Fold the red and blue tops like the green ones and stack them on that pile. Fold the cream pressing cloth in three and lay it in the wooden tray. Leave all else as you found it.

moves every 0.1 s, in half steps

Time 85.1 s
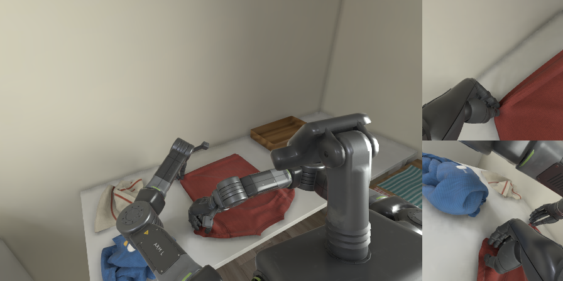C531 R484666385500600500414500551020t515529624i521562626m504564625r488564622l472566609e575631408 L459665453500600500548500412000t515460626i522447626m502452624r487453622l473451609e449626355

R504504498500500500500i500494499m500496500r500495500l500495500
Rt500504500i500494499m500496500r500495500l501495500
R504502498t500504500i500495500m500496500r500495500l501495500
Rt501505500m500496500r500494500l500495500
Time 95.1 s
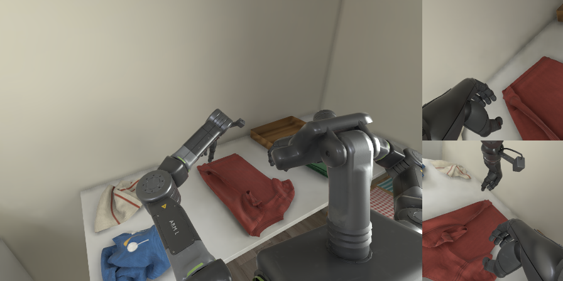C531 R557636429488599494425495566036t515521624i521572625m504572625r488572621l472574609e651624403 L489638448491600497545501411035t515479624i521428625m504428625r487428622l472425609e461608364

R521474530505508488500 L510470435502504492500e458492473
R520476528505508488500 L511472437502504492500e463492474
R517478527506506490500 L512474439501504493500e465496473
R515480524504506491500 L511478440501504493500e469498476
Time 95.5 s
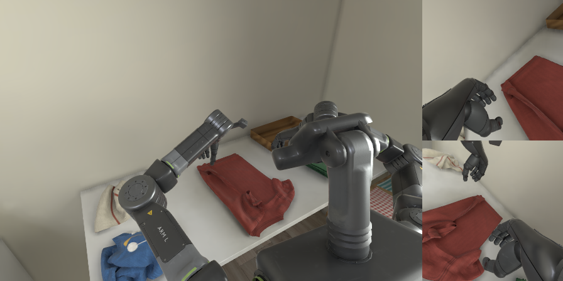C531 R561632435495600497428498569036t515521624i521572625m504572625r488572621l472574609e649621404 L492633436496600499543501410035t515479624i521428625m504428625r487428622l472425609e453607359

R512484523504506491500 L508480443502502495500
R512484523505506493500 L509480445502502495500
R510486518503504494500 L508482452502502495500
R507490510 L506488469501502497500
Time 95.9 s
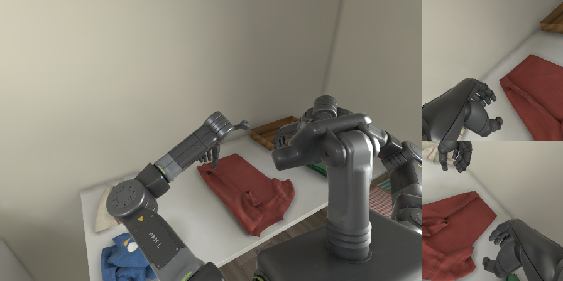C531 R563630440500600499430500571036t515521624i521572625m504572625r488572621l472574609e648619405 L494630427500600501541501409035t515479624i521428625m504428625r487428622l472425609e448607354

hold
hold
R499498498 L499498498
hold
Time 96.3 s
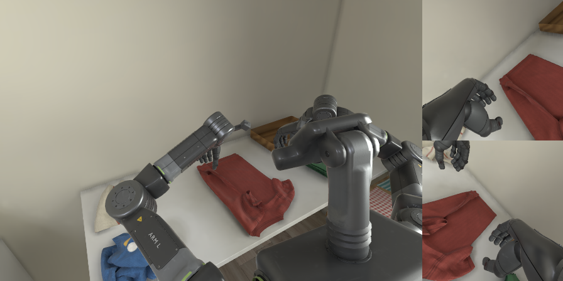C531 R564630440500600499430500571036t515521624i521572625m504572625r488572621l472574609e647619405 L494630426499600500541500409035t515479624i521428625m504428625r487428622l472425609e447607354

R503498501502502499500 L508500489
R509498504502506499500 L523508479500502500500
R516498509500510500500 L537516468
R521496514500510500500 L545520462
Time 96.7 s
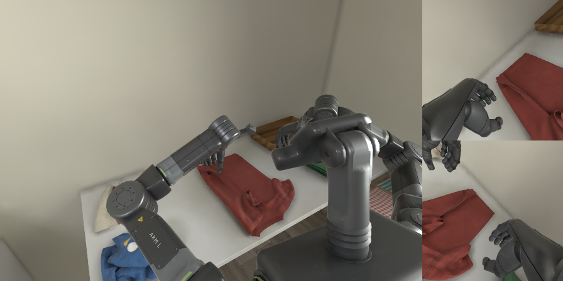C531 R566630441500600500433500574036t515521624i521572625m504572625r488572621l472574609e648619405 L499632422499600500540501408035t515479624i521428625m504428625r487428622l472425609e448608354

R526496518500512500500 L548526458499502498500
R529496521500514500500 L551532456499504498500
R533498523500516500500 L551540456e509502509
R538498527502516499500 L552546458500504500500e511490508
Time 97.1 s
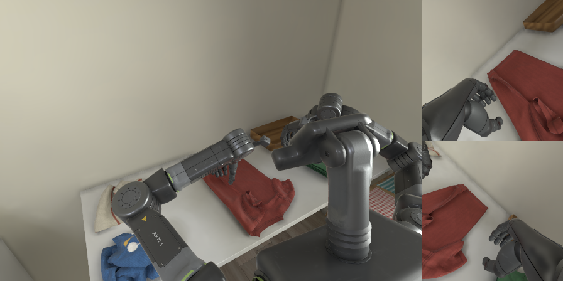C531 R571629445500600499439500580036t515521624i521572625m504572625r488572621l472574609e651619403 L507638415500600500539500408035t515479624i521428625m504428625r487428622l472425609e449610356

R543498529502516499500 L548552463e512498509
R546496530502518499500 L545556469499504498500e514518513
R545498528501518502500 L537558476
R542498527500520500500 L530556484
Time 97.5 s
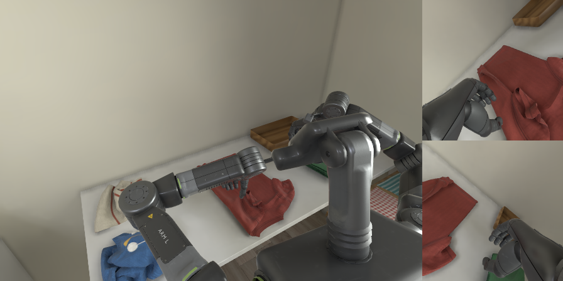C531 R581630452500600500450500587036t515521624i521572625m504572625r488572621l472574609e655619401 L517650409500600500537500407035t515479624i521428625m504428625r487428622l472425609e452612358

R540496524500520500500 L523554488500502500500
R538496520502520499500 L519552492
R537496518502520499500 L513548495
R534498516500520500500 L510544497
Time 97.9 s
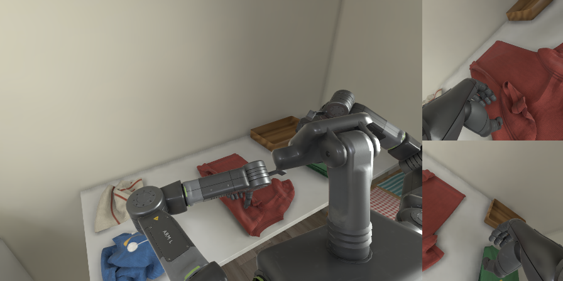C531 R588630457500600500463500593036t515521624i521572625m504572625r488572621l472574609e657618399 L521660408500600500536500407035t515479624i521428625m504428625r487428622l472425609e454618360

R522498511500514500500 L509530500
R511496503 L511516503
R502496499 L513502507
L515498508500502500500
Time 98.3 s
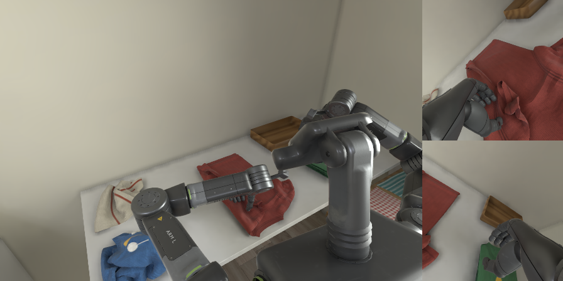C531 R591629458500600500467500594036t515521624i521572625m504572625r488572621l472574609e658618398 L523664409500600500536500407035t515479624i521428625m504428625r487428622l472425609e456621362

L518498508e517492511
L521498509
L522496511500502500500
L524498510
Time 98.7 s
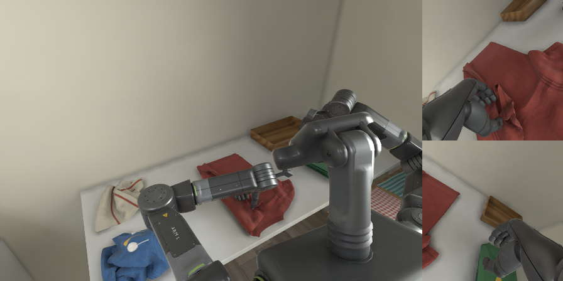C531 R591629458500600500467500594036t515521624i521572625m504572625r488572621l472574609e658618398 L527664411500600499535499406035t515479624i521428625m504428625r487428622l472425609e460619364

L526498513
L528498514502502499500
L529498516
L531498515500504500500
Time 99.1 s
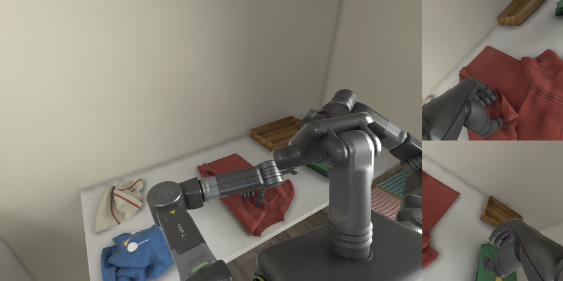C531 R591629458500600500467500594036t515521624i521572625m504572625r488572621l472574609e658618398 L533664415500600499533499406035t515479624i521428625m504428625r487428622l472425609e465620367

L531498515
L530498513
L528498514502502499500
L527498513
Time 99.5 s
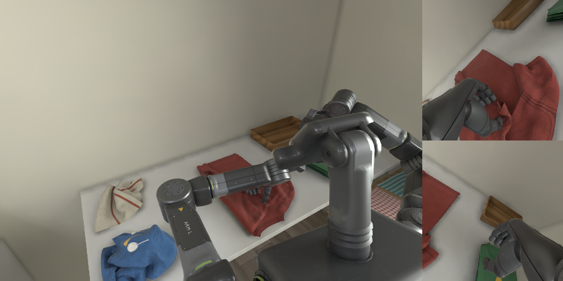C531 R591629458500600500467500594036t515521624i521572625m504572625r488572621l472574609e658618398 L538664417500600499532499405035t515479624i521428625m504428625r487428622l472425609e471620369

L525498512502502499500
L522498511500502500500
L519498510500502500500e521494509
L519496510
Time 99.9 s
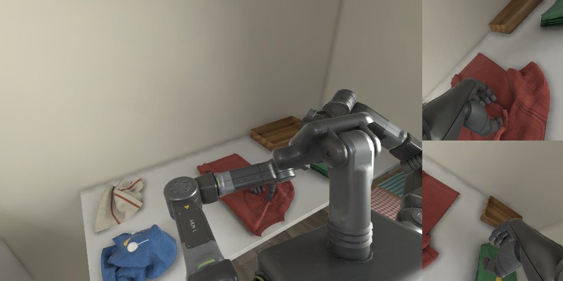C531 R591630458500600500467500594036t515521624i521572625m504572625r488572621l472574609e658618398 L543664420500600499531499405035t515479624i521428625m504428625r487428622l472425609e475620371

L518496508502502499500
L516498505
L511498503
hold
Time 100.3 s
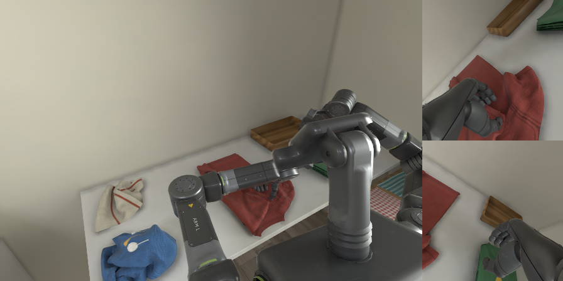C531 R591629458500600500467500594036t515521624i521572625m504572625r488572621l472574609e658618398 L546664422501600500530499405035t515479624i521428625m504428625r487428622l472425609e478619372

hold
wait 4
L497498499
hold
hold
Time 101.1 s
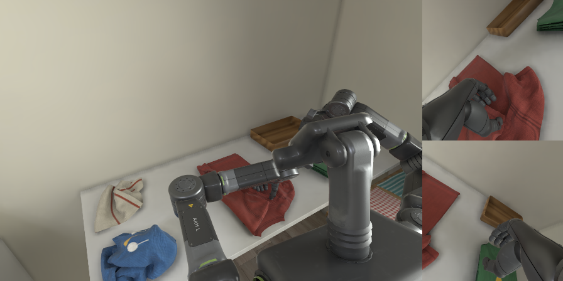C531 R591629458500600500467500594036t515521624i521572625m504572625r488572621l472574609e658618398 L546664422501600500530499405035t515479624i521428625m504428625r487428622l472425609e478619372

hold
L498476501
L497456504501500502500
L497446506
L493454508
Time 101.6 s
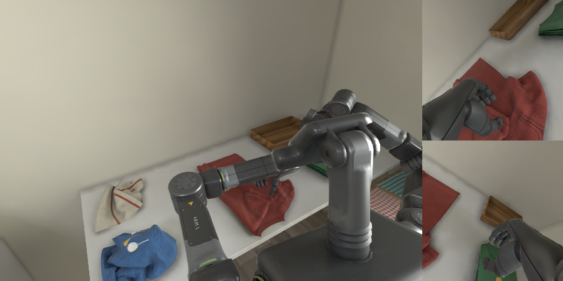C531 R591629458500600500467500594036t515521624i521572625m504572625r488572621l472574609e658618398 L546658423500600500530500405035t515479624i521428625m504428625r487428622l472425609e479616373

L483464511
L473472513500496500500
L456476515500494500500e477484492
L441476516500494500500e466484487
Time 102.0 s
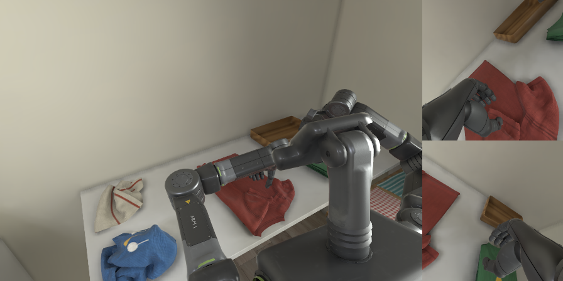C531 R591630458500600500467500594036t515521624i521572625m504572625r488572621l472574609e658618398 L542653426500600500531500405035t515479624i521428625m504428625r487428622l472425609e476613372

L421476518500494500500e450488479
L406478519500494500500e440494473
L394482523502492499500
L389484526502492499500
